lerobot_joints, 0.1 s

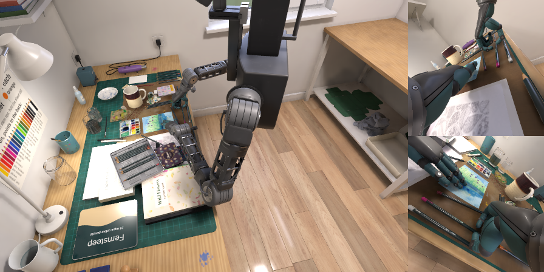R joints 10 48 -34 122 34 -70 23, 432 -199 752, -13 -6 -99, 91 40 -14, 6, tips 18 32 106, 18 62 108, 7 44 74, -10 40 66. L joints 8 29 -48 115 14 -46 14, 424 -3 726, 19 -18 -97, -71 66 -26, 21, tips 55 -104 75, 24 -134 108, 5 -146 109, -15 -135 107. Torso joints 368. Base. Camera 23 804 1678, 18 -64 -75, -98 -22 -5
{"right_j1.pos": 10.1, "right_j2.pos": 48.2, "right_j3.pos": -34.2, "right_j4.pos": 121.5, "right_j5.pos": 34.3, "right_j6.pos": -69.9, "right_j7.pos": 23.1, "right_grip.pos": 6, "right_thumb_x.pos": 17.8, "right_thumb_y.pos": 31.9, "right_thumb_z.pos": 106.4, "right_index_x.pos": 17.9, "right_index_y.pos": 61.8, "right_index_z.pos": 107.7, "right_middle_x.pos": 6.5, "right_middle_y.pos": 43.8, "right_middle_z.pos": 74.0, "right_ring_x.pos": -10.1, "right_ring_y.pos": 40.2, "right_ring_z.pos": 66.0, "left_j1.pos": 7.8, "left_j2.pos": 29.0, "left_j3.pos": -48.0, "left_j4.pos": 114.7, "left_j5.pos": 14.4, "left_j6.pos": -45.8, "left_j7.pos": 13.8, "left_grip.pos": 22, "left_thumb_x.pos": 55.0, "left_thumb_y.pos": -103.8, "left_thumb_z.pos": 75.1, "left_index_x.pos": 24.3, "left_index_y.pos": -133.5, "left_index_z.pos": 107.7, "left_middle_x.pos": 4.7, "left_middle_y.pos": -146.2, "left_middle_z.pos": 109.2, "left_ring_x.pos": -15.4, "left_ring_y.pos": -135.2, "left_ring_z.pos": 107.1, "t1.pos": 368.0, "forward.pos": 0.0, "left.pos": 0.0, "turn_left.pos": 0.0}

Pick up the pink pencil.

{"right_j1.pos": 9.7, "right_j2.pos": 48.5, "right_j3.pos": -34.1, "right_j4.pos": 121.8, "right_j5.pos": 34.2, "right_j6.pos": -69.8, "right_j7.pos": 23.2, "right_grip.pos": 0, "right_thumb_x.pos": 17.8, "right_thumb_y.pos": 36.9, "right_thumb_z.pos": 106.4, "right_index_x.pos": 18.9, "right_index_y.pos": 56.7, "right_index_z.pos": 107.6, "right_middle_x.pos": 6.5, "right_middle_y.pos": 43.3, "right_middle_z.pos": 74.1, "right_ring_x.pos": -10.1, "right_ring_y.pos": 40.1, "right_ring_z.pos": 66.3, "left_j1.pos": 8.6, "left_j2.pos": 28.5, "left_j3.pos": -48.7, "left_j4.pos": 113.7, "left_j5.pos": 15.2, "left_j6.pos": -48.9, "left_j7.pos": 13.6, "left_grip.pos": 6, "left_thumb_x.pos": 55.0, "left_thumb_y.pos": -103.9, "left_thumb_z.pos": 75.1, "left_index_x.pos": 24.3, "left_index_y.pos": -124.3, "left_index_z.pos": 115.0, "left_middle_x.pos": 4.4, "left_middle_y.pos": -144.2, "left_middle_z.pos": 111.0, "left_ring_x.pos": -15.4, "left_ring_y.pos": -131.6, "left_ring_z.pos": 110.1, "t1.pos": 367.4, "forward.pos": 0.0, "left.pos": 0.0, "turn_left.pos": 0.0}
